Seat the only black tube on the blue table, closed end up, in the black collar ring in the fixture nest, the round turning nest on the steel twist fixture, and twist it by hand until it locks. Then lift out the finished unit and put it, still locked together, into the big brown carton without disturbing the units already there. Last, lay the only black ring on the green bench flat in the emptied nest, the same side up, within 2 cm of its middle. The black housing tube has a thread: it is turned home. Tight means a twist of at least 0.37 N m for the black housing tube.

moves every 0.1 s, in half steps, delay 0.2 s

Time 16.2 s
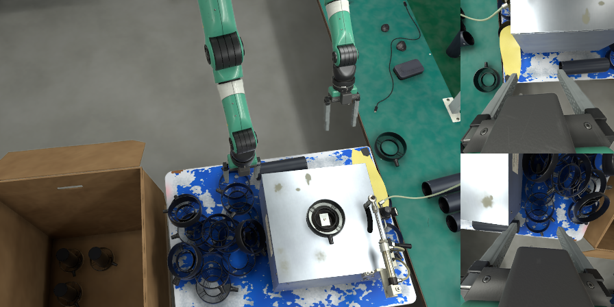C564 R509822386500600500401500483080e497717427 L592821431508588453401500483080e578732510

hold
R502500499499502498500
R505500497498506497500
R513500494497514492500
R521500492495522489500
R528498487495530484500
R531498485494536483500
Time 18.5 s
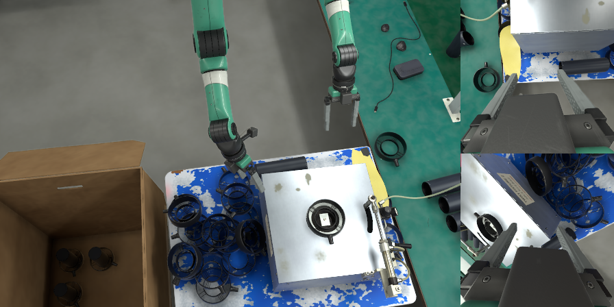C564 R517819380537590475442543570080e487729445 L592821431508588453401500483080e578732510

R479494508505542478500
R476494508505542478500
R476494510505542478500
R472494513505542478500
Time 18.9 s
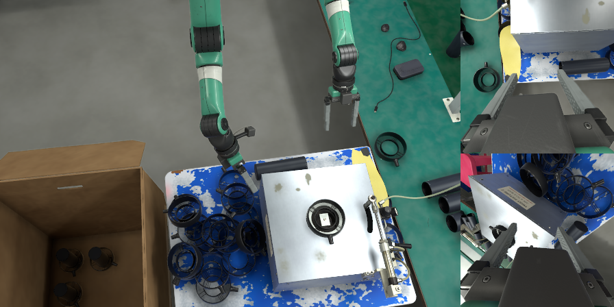C564 R514818381541586468468546583080e485731451 L592821431508588453401500483080e578732510

R471492514505542478500
R471492514507542477500
R470492516507542477500
R471494518507542477500
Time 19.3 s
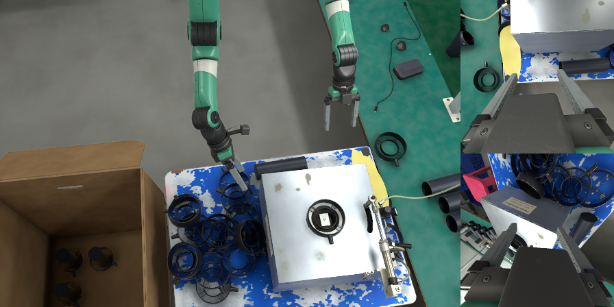C564 R509816383543581459499545589080e483733460 L592821431508588453401500483080e578732510

R469494522505542478500
R469492522505542478500
R469490522504540476500
R469490522506540475500
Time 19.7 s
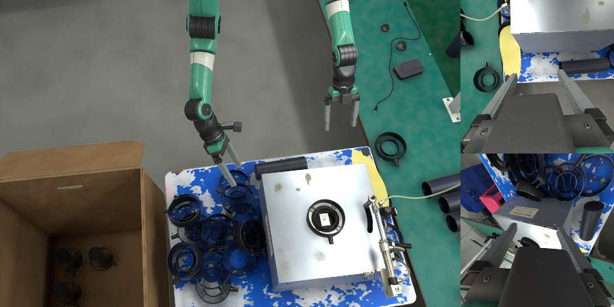C564 R504815386543576452527540587080e482734468 L592821431508588453401500483080e578732510

R468492525506540475500
R468492527507542477500
R469490529505542478500
R469490529505542478500
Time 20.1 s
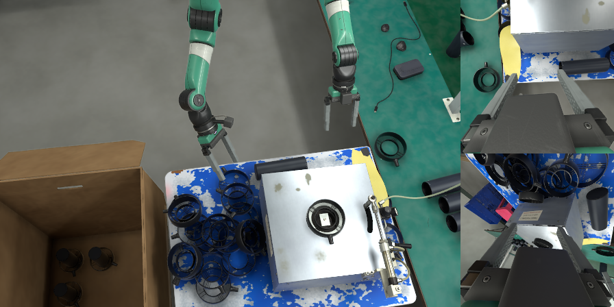C564 R498813390541572444553531579080e483735475 L592821431508588453401500483080e578732510

R471488530504542476500
R471488530504540476500
R473488531504540476500
R474488533504540476500
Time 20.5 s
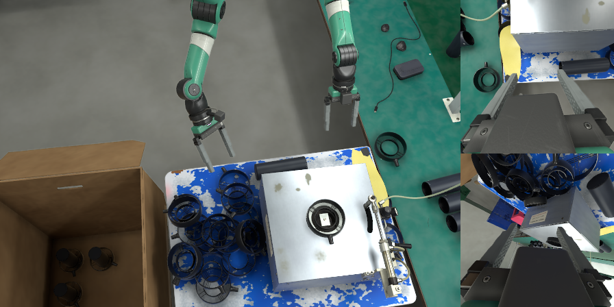C564 R493812395536569437574520564080e486734483 L592821431508588453401500483080e578732510

R475488532504540476500
R479488530503536479500
R482490523501530483500
R487492517500520488500
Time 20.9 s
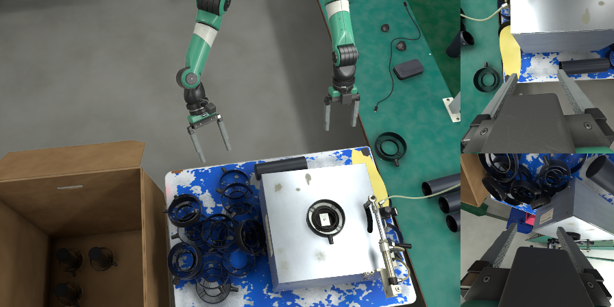C564 R488809401530566431589507545080e490733489 L592821431508588453401500483080e578732510

R493496511500512493500
hold
hold
hold
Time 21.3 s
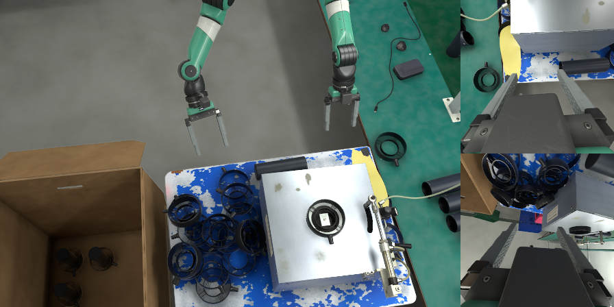C564 R486808404526564428594500534080e493732492 L592821431508588453401500483080e578732510

hold
B499499504
B497497511
B496495520
B494492527
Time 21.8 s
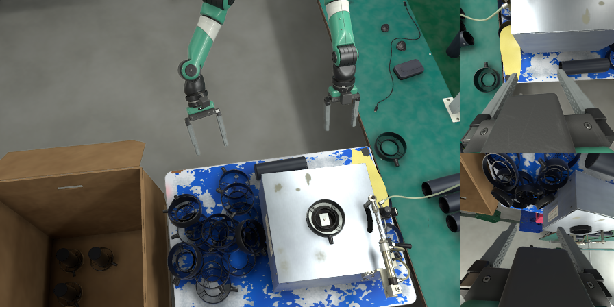C564 R487808404526564428594500534080e492732492 L592821431508588453402500483080e578732510

B492490534
B491489541
R500500500 B490487548
B489485554
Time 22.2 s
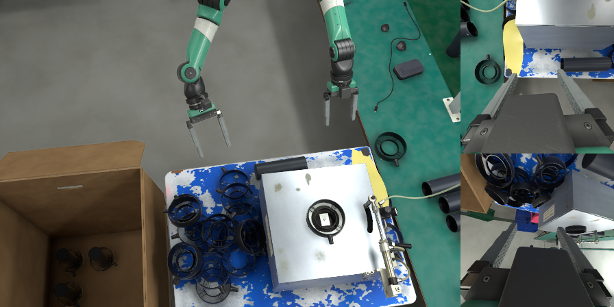C564 R490808402532564431591500542080e487732490 L592821439512588454403500474080e570732517

B487483560
B486482565
B485480570
B484479574
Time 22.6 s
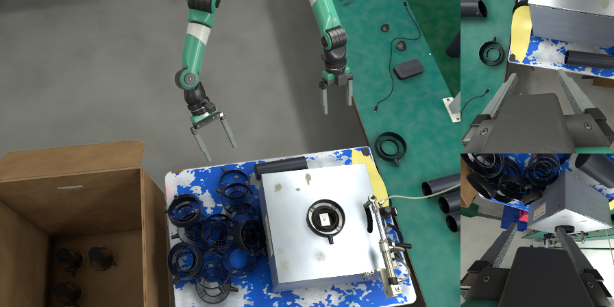C564 R495808400542564436584500555080e481732487 L591821451519588456408500461080e560732524

B484478578
B484477581
B483477583
B482476584
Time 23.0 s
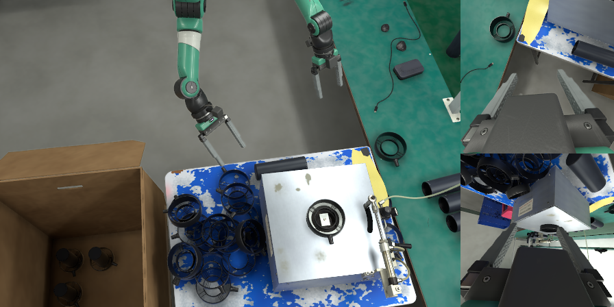C564 R505808398556564448568500574080e468732478 L586821472529588462421500439080e534732536

B482476585
B483476585
B483476584
B483476583
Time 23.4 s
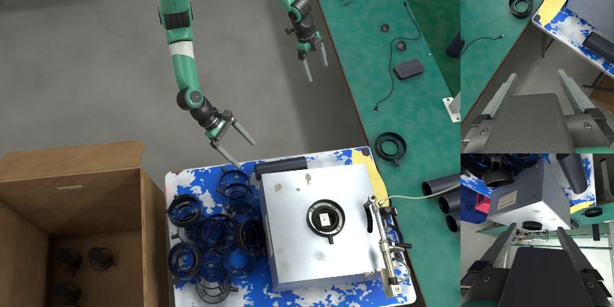C564 R515808399567564464547500588080e460732467 L575821490537588470438500421080e509732540

B483477581
B483478579
B484479575
B485480571
